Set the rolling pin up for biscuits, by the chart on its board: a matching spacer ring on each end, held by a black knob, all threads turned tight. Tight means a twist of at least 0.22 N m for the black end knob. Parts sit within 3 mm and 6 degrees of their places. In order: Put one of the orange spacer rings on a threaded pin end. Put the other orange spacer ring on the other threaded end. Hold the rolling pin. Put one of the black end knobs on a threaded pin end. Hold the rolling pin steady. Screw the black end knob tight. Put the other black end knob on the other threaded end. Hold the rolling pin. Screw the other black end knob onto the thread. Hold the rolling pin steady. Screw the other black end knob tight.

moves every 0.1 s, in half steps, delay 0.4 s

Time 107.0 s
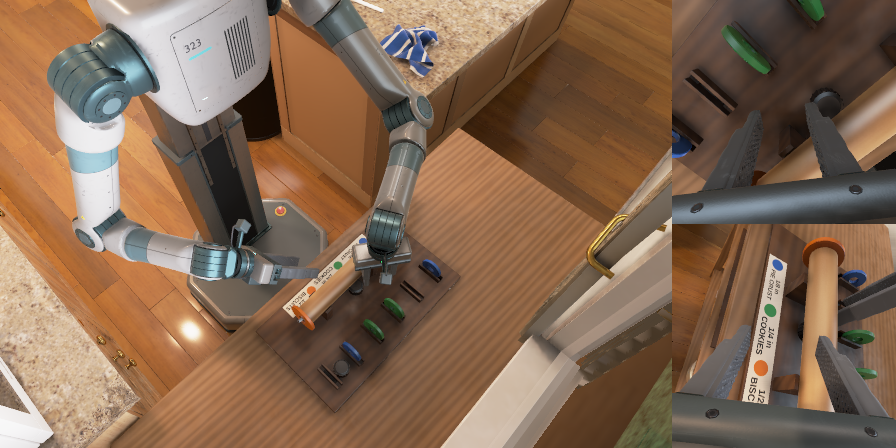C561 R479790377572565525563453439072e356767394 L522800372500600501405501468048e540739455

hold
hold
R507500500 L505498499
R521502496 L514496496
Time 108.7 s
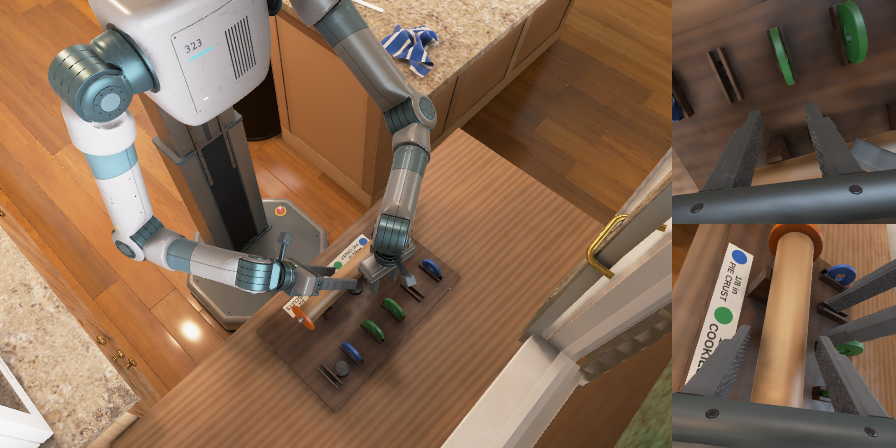C561 R503797373572565525564453439072e379771390 L526798369500600501419501441048e541736452

hold
R499498502500500500460
R499498502500500500460
R499498502500500500460
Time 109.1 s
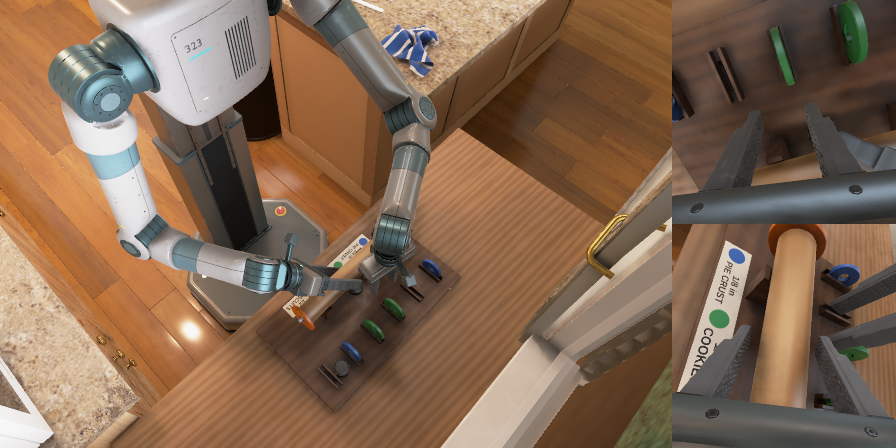C561 R506799374572565525564453439072e381772391 L526799369500600501419501441048e541736452

R499498502500500500490
R499496502500500500490
R499490502500500500490
R498480503
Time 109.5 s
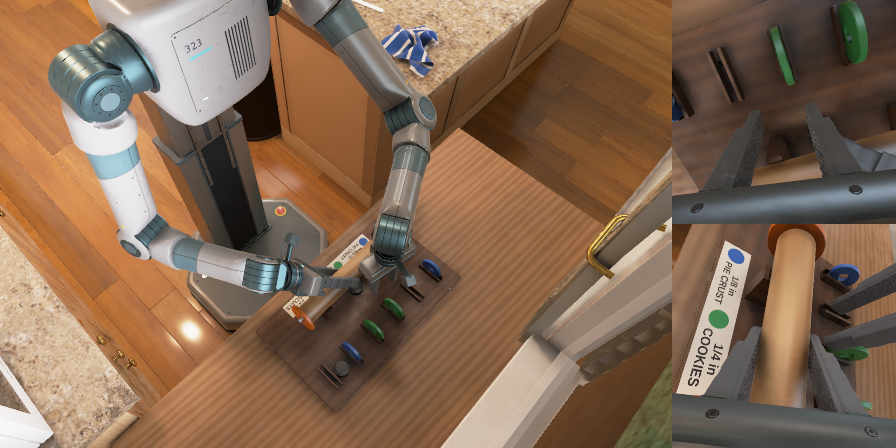C561 R506799374572565525564453439049e381772391 L526799369500600501419501441048e541736452

R495464504
R487456514e502500501 L494498503
R475452523e489502510 L488498505
R462460538e475502523 L470500508
R449468551e457500530 L452500511
R441478558e448498537 L435502513
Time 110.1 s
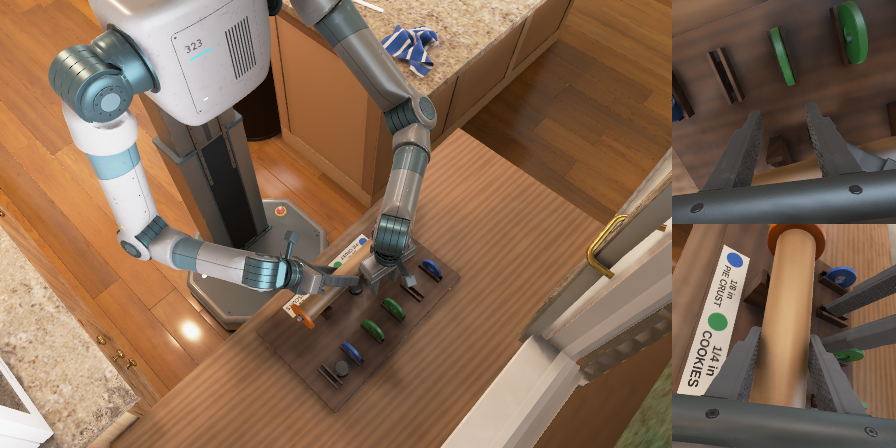C561 R505796374572565525564453439049e381772391 L526799369500600501419501441048e541736452

R441480558e447496539 L429502514e487506495
R451484548 L435502513e498496492
R465488535 L452502511
R481492521 L471502506
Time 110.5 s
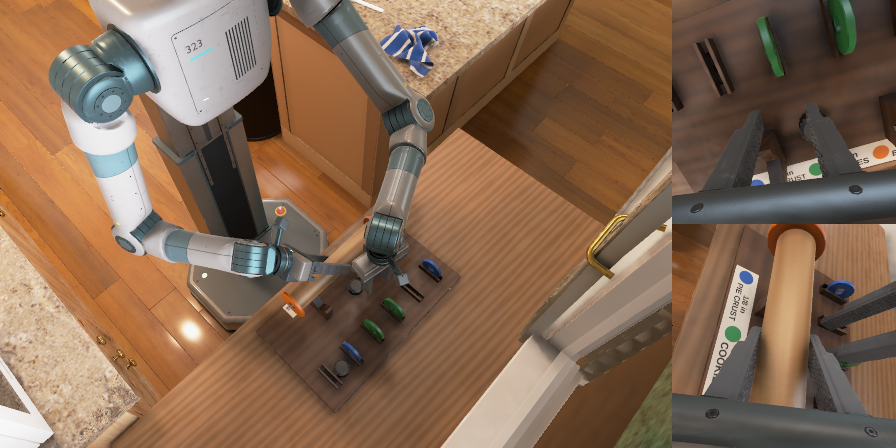C561 R499790380572565525564453439049e377772394 L521799370500600501419501441048e540737452

R491494511 L486500504
hold
R498496503
hold
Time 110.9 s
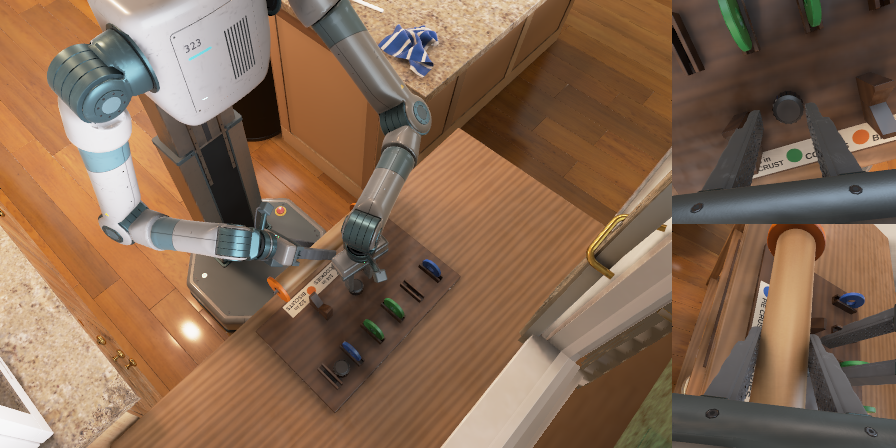C561 R491788388572565525564453439049e368771401 L511799372501600501419501441048e539738451

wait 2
L499506502
L499516502
L498532503
L498542503
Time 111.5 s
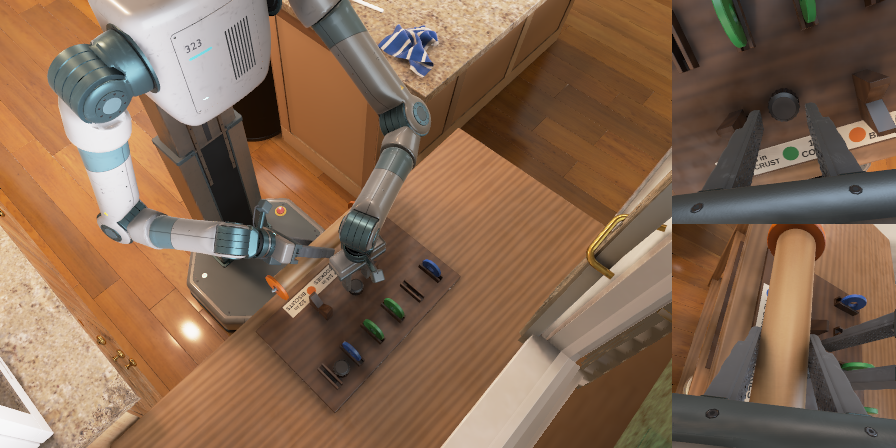C561 R490788389572565525564453439049e367771402 L510800372500600501419501441048e538738451

L500546504
L501542503
L499530502
L499520502
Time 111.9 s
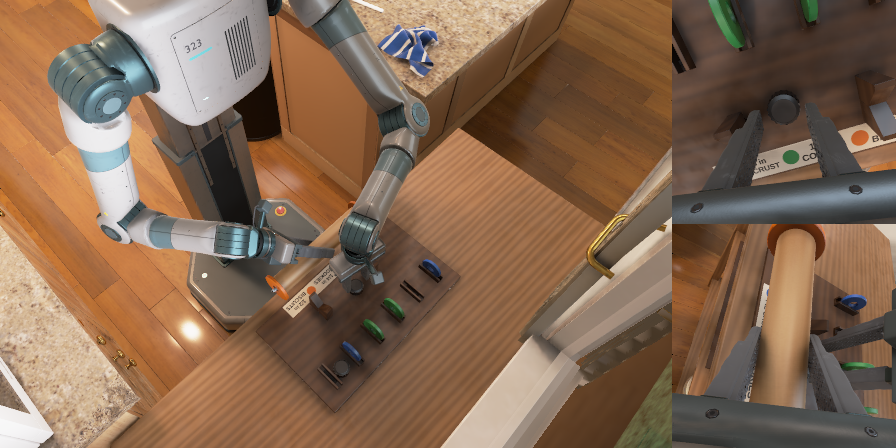C561 R490788389572565525564453439049e367771402 L510804372500600501419501441048e537740452

hold
L499504502500500500460
L499500502500500500460
L499498502500500500460
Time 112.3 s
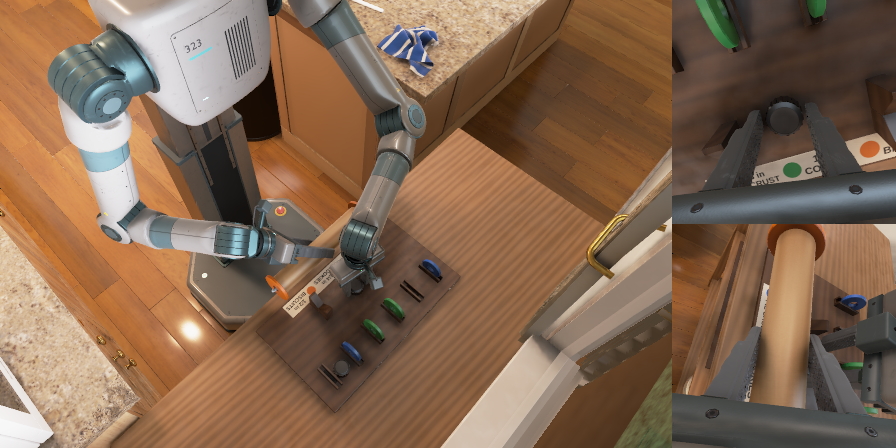C561 R490788389572565525564453439049e367771402 L510810372500600501419501441048e536741452

L499498502498500499490
L499496502498500499490
L499490502500500500490
L499478502
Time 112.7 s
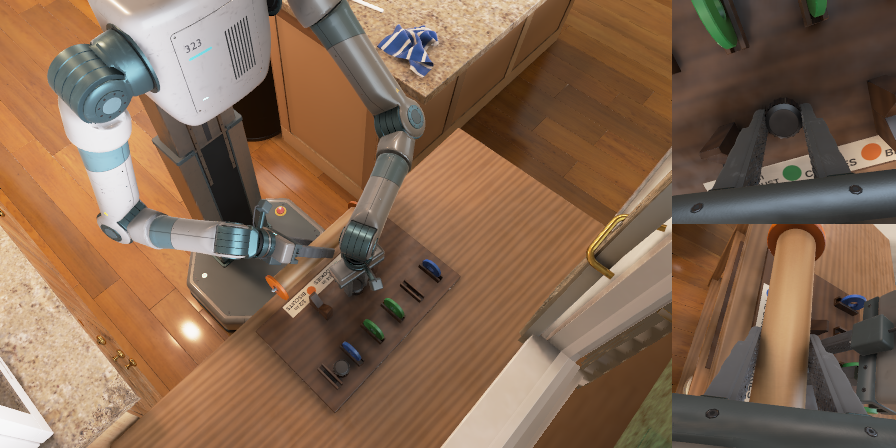C561 R490788389572565525564453439049e367771402 L510811372500600501419501441037e535741452

L499458502
L501440503499498502500
L505430507494488506500
L512430514491476511500
